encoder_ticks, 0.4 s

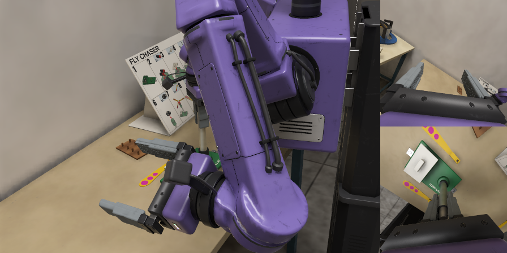R joints 114 30 64 130 76 79 33, 323 -59 145, 0 0 -100, 62 -78 0, 21. L joints 158 19 -92 137 143 -148 106, 250 483 350, 97 -22 -7, -17 -89 43, 94. Torso joints 731. Base. Camera -3 872 670, 32 -82 -48, -94 -32 -8
3346,2388,2773,3531,2910,2944,2426,21,3849,2261,996,3611,3677,364,3251,94,731,0,0,2048

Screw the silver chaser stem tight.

3297,2406,2812,3526,2867,2992,3077,15,3848,2260,998,3611,3678,366,3250,94,731,0,0,2048
